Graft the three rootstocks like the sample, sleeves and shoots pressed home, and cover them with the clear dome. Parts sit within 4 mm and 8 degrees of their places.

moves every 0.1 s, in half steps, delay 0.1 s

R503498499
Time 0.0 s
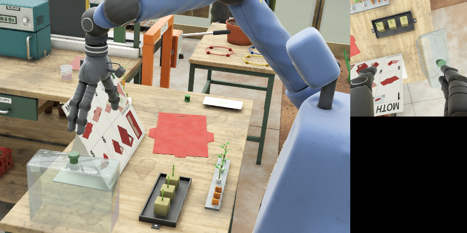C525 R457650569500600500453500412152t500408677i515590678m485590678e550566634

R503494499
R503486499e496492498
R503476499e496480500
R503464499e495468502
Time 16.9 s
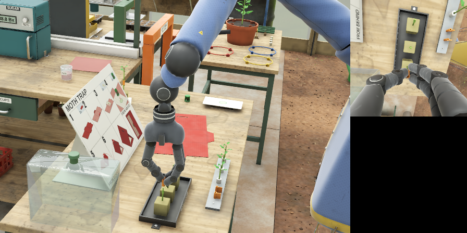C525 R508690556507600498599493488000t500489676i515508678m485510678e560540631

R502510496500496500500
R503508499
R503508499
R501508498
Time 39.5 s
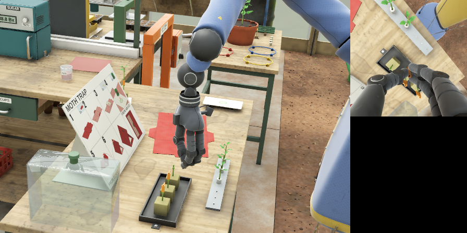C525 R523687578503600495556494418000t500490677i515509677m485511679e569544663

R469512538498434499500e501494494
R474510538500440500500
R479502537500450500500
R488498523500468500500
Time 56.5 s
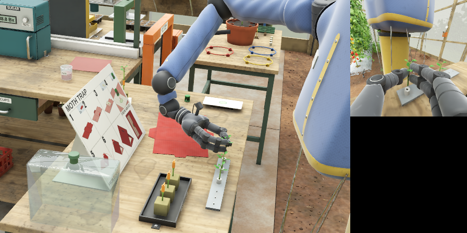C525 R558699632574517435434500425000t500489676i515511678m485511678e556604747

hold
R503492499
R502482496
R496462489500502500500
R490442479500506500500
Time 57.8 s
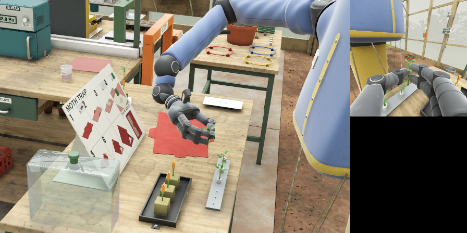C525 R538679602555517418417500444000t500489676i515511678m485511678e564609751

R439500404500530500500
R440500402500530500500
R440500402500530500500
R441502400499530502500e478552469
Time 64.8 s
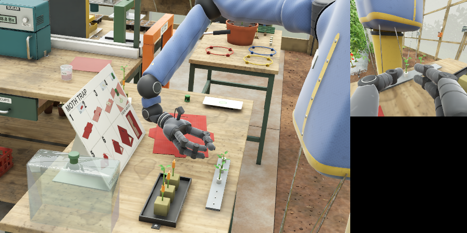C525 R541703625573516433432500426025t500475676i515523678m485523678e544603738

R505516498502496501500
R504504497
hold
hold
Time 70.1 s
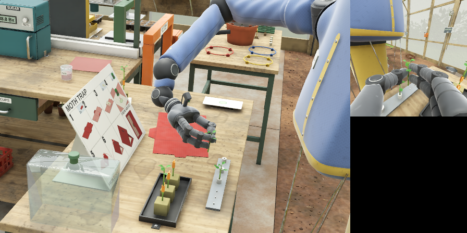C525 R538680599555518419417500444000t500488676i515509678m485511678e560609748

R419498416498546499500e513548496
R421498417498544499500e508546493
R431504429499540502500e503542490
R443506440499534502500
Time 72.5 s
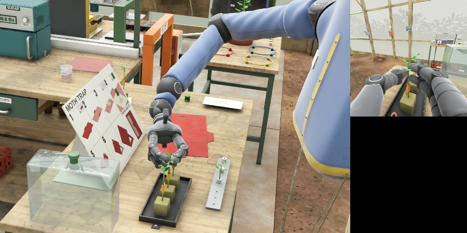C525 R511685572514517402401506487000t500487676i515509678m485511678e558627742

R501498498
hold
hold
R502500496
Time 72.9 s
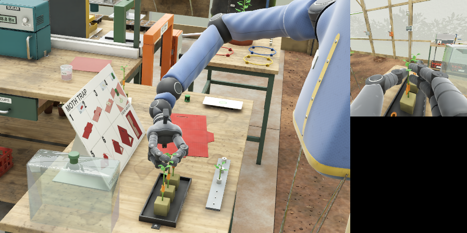C525 R511685572514517402401506487000t500487676i515509678m485511678e558627742

R502502496
R503506499
R503508499
R503506499
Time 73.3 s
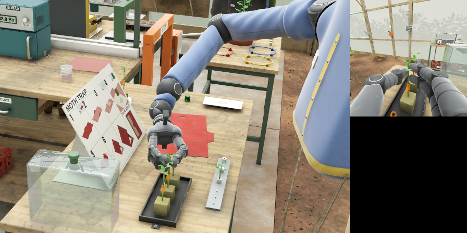C525 R511686572514517402401506487000t500487676i515509678m485511678e558628742

R502504496
R502504496
hold
hold
R502500496t500503499i500498499m500499500
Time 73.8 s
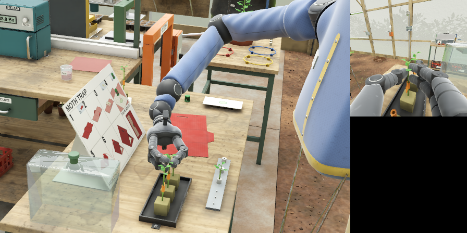C525 R511687572514517402401506487000t500487676i515508678m485511678e558628742

Rt500501500i500499500
R502498496t500499500i500501500m500501500
Rt500498500i500502500m500502500
Rt500497500i500504500m500504500
Rt500496500i500505500m500505500
Rt500488500i500515500m500512500
Rt500490500i500513500
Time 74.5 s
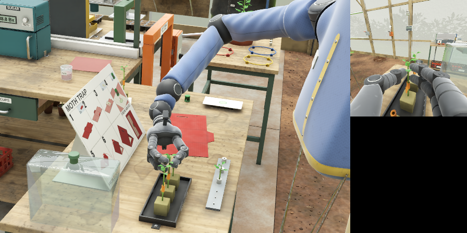C525 R510687572514517402401506487006t500484677i515512678m485514678e558628742

R501498503
R496498512
R486496531e512484513
R478496552e517474520
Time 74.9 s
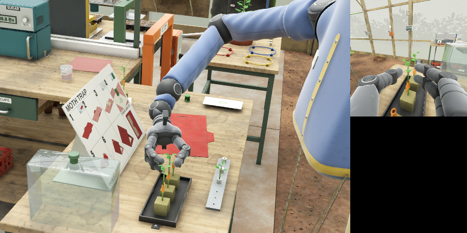C525 R510687573514517402401506487027t500474677i515524678m485524678e559628742

R476496573501494503500
R483496586500486504500t500501500i500499500
R499496598500474504500t500504499i500497499m500497499
R522498599499462502500t500501500i500499500m500499500e484446505
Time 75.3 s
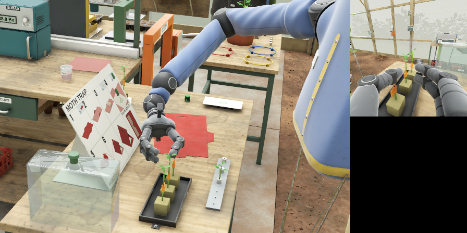C525 R506687587518517403402504483028t500474677i515525678m485524678e563622747

R544500590499454502500i500499500e457438492
R561504569499450502500
R582518546501448503500
R595536526501446503500
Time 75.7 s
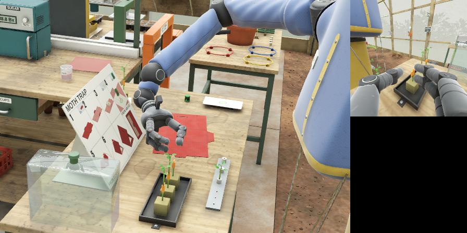C525 R514687606544517412410502456025t500476677i515523678m485523678e558610747

R597554502499452502500e394464426
R591564488499458502500
R568564485499470502500
R541554489502482501500
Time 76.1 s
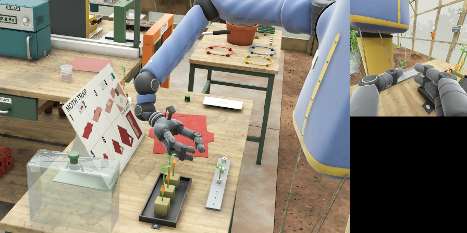C525 R533698610569516429428500430025t500475677i515523678m485523678e540604735

R520536497
R508518497
R504506497
hold
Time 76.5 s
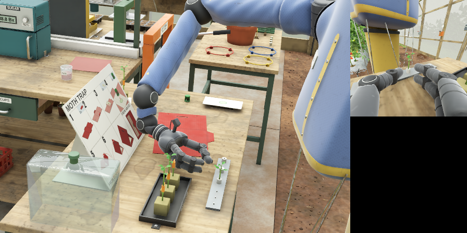C525 R538706609574517435434500425025t500475677i515523678m485523678e534607729

hold
hold
R502498496
R505498494
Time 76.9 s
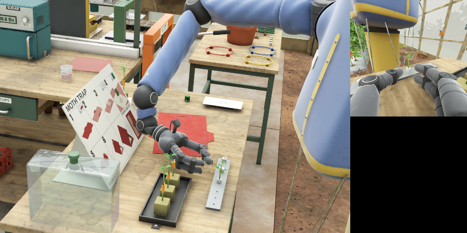C525 R538706609574517435434500425025t500475677i515523678m485523678e533607728

R513498488
R521498481
R529498474
R535498471t500504500i500496500m500496500
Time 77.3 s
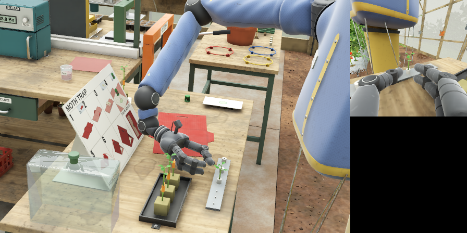C525 R540706607574517435434500425025t500475677i515523678m485523678e534608729

R536498469t500505500i500495500m500495500e503510499
R536498469t500505500i500495500e501510498
R531498473499500502500t500501500i500499500m500499500e502512501
R524498479t500503499i500498499m500498499
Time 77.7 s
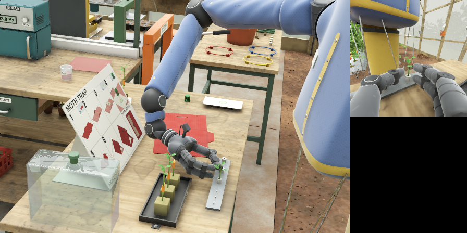C525 R547706601574517435434500425017t500480677i515519678m485520678e535610729

R515496488500500500500t500502500i500498500m500497500
R508498493t500503499m500498499
Rt500503499i500498500m500498500
Rt500500501i500499500
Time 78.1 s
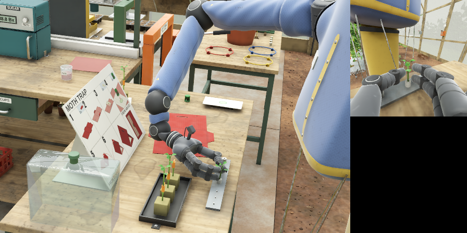C525 R551706598574517435434500425013t500482676i515517678m485517678e535612729

Rt500501500i500499499
Rt500501501i500497500m500498501
Rt500505500i500496500m500496500
Rm500496500
Rt500505500i500496500m500495500
Rt500505500i500496500m500496500
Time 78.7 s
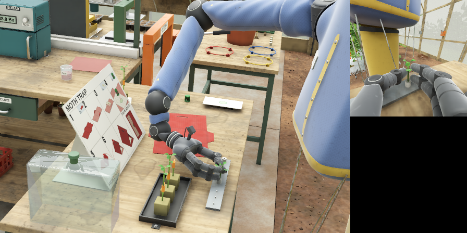C525 R551706598574517435434500425003t500487676i515513678m485513678e536613729

Ri500496500m500496500
Rt500501500i500499500m500499500
Rt500503498i500498499m500498499
R504498497t500504498
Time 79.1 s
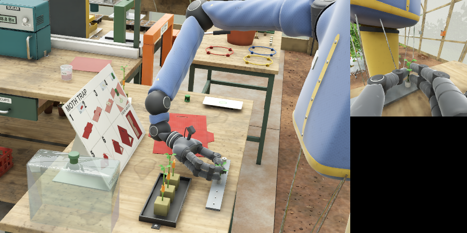C525 R551706598574517435434500425000t500489677i515511678m485511678e536612729

Rt500506498i500496499m500496499
R504494497m500496499
R502490496
R501482498t500504498i500496498
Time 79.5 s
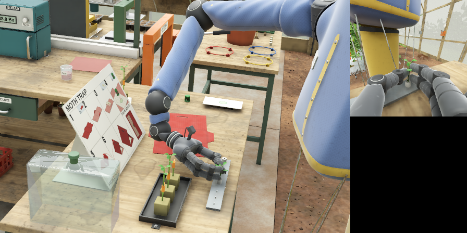C525 R551706598574517435434500425000t500490677i515511678m485511678e536612729

R501474498
R501470498
R502470496
R502478496
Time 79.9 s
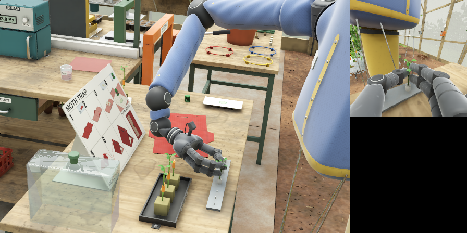C525 R551702598574517435434500425000t500489677i515510678m485511678e537611731

R501486498
hold
hold
R504498497
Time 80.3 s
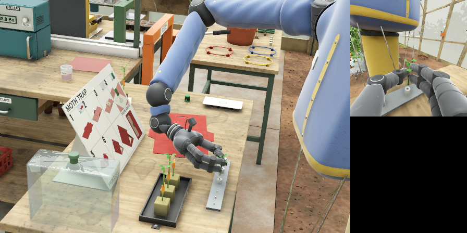C525 R551699598574517435434500425000t500489677i515510678m485511678e538610732

hold
hold
R501492498
R501484498
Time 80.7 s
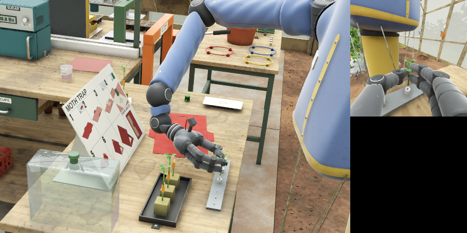C525 R551699598574517435434500425000t500489677i515510678m485511678e538610732

R496466498500502500500
R488446496500508500500e527480527
R474432494500516500500e548480542
R458428490500526500500e567490554
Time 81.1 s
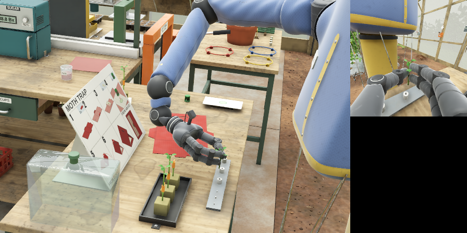C525 R549691597572517433432500427000t500489677i515510678m485511678e541607735

R444438487500536500500e582506559
R433456486498542499500e585520554
R427476485498544499500e576524545
R427492485498546499500e569528537
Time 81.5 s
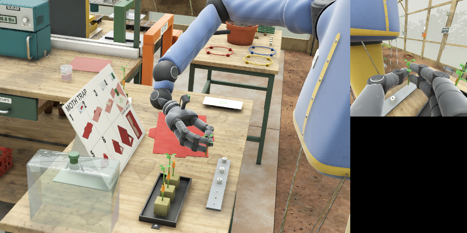C525 R536680595553517417416500446000t500489677i515510678m485511678e555607746

R428498484498546499500e562530529
R429500484500546500500e555528524
R441504488500540500500e545524518
R454508490500532500500e532522512
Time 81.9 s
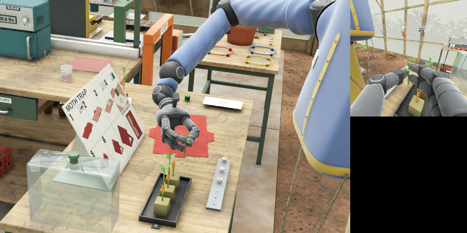C525 R520679592526518405404500474000t500489677i515510678m485511678e566612751

R472506493499522502500e521516506
R488504494499512502500e513508505
R496500496500506500500
hold
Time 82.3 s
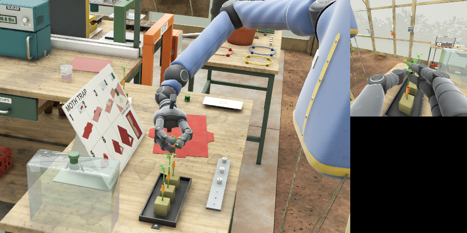C525 R514681590514517402401500486000t500489677i515510678m485511678e570615753

hold
hold
R503502499
R503506499
R504510497
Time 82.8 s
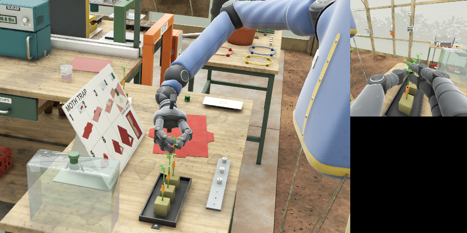C525 R514681590513517402401500487000t500489677i515510678m485511678e570615753

R504510496
R503508495
R502506492i500498499m500495498
R502504492
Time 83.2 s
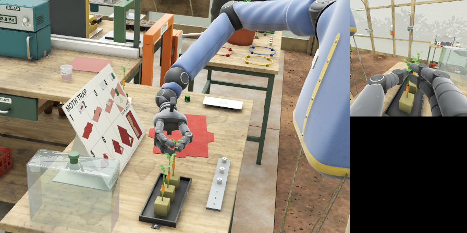C525 R514683590513517402401500487000t500489677i515510678m485511678e570616752

R502504492
R503502495
R503502495
R502502496
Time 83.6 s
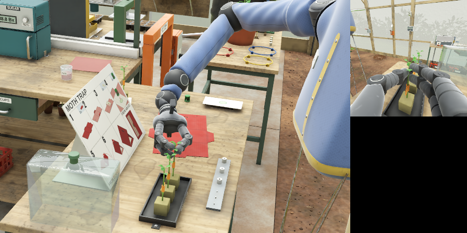C525 R514685589513517402401500487000t500489677i515511678m485510678e569617752

R502502496
hold
hold
hold
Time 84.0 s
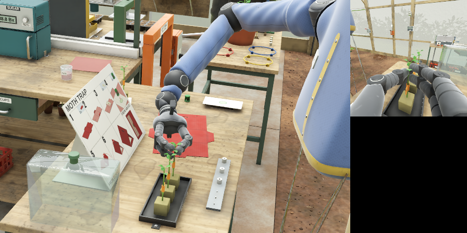C525 R514685589513517402401500487000t500489677i515511678m485510678e569618751

R503500499
R503502499
R503506499
R501508498
R502508496
